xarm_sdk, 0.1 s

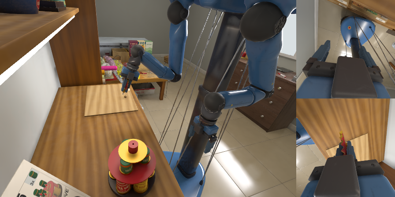R 380 -206 227, 35 5 -93, 91 -27 33, 13. L 165 216 131, 0 0 -100, 0 -100 0, 94. Base. Camera 629 516 645, -42 -74 -53, -89 45 8
right.set_servo_cartesian([379.7, -206.4, 227.0, 160.7, -7.9, 76.5])
right.set_gripper_position(115)
left.set_servo_cartesian([165.2, 215.9, 130.8, -180.0, 0.0, 0.1])
left.set_gripper_position(850)
base.move(0.0, 0.0, 0.0)

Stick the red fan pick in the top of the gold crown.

right.set_servo_cartesian([394.9, -153.2, 233.7, 161.6, -11.8, 76.3])
right.set_gripper_position(0)
left.set_servo_cartesian([165.5, 215.9, 131.0, -180.0, 0.0, 0.1])
base.move(0.1, 0.1, 0.0)
